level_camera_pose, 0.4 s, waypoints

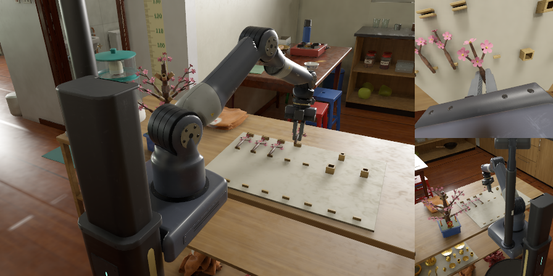R 334 576 1146, -9 98 -20, 92 0 -40, 10. Base. Camera 1449, -1 44 90, 100 3 0
R584644536491598480592500460010 B500500500

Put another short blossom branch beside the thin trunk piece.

R556618541500599489600500496000
